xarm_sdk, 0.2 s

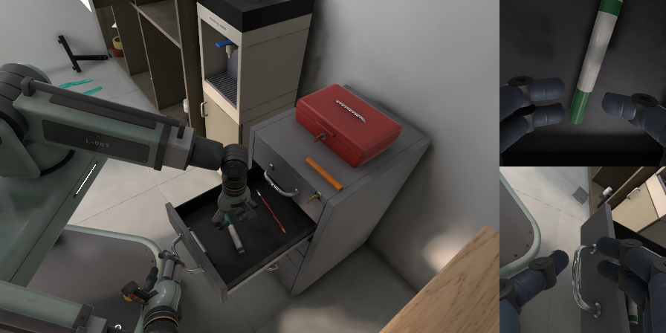R 348 28 129, -37 81 -45, 55 58 60, 24, tips 0 -21 146, 12 20 147, -12 20 147. L 479 223 46, 1 -3 -100, -72 -70 1, 28, tips 0 24 129, 12 -22 130, -12 -21 130. Camera 559 -245 810, -7 66 -74, 99 15 5
right.set_servo_cartesian([348.5, 28.1, 129.5, 126.7, -41.5, 178.1])
right.set_gripper_position(161)
right.move_thumb(0.0, -21.0, 145.6)
right.move_index(11.5, 19.9, 146.6)
right.move_middle(-11.5, 20.1, 146.8)
left.set_servo_cartesian([478.8, 222.8, 45.9, 179.2, -1.4, -45.9])
left.set_gripper_position(190)
left.move_thumb(0.0, 23.7, 129.4)
left.move_index(11.5, -21.6, 130.2)
left.move_middle(-11.5, -21.5, 130.1)

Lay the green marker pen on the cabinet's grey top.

right.set_servo_cartesian([348.6, 28.1, 129.4, 126.7, -41.5, 178.1])
right.set_gripper_position(160)
right.move_thumb(0.0, -20.8, 145.6)
right.move_index(11.5, 19.5, 146.5)
right.move_middle(-11.5, 19.8, 146.7)
left.set_servo_cartesian([482.3, 217.7, 43.3, 181.7, -7.9, -55.3])
left.set_gripper_position(191)
left.move_thumb(0.0, 23.2, 129.3)
left.move_index(11.5, -22.1, 130.3)
left.move_middle(-11.5, -21.9, 130.3)
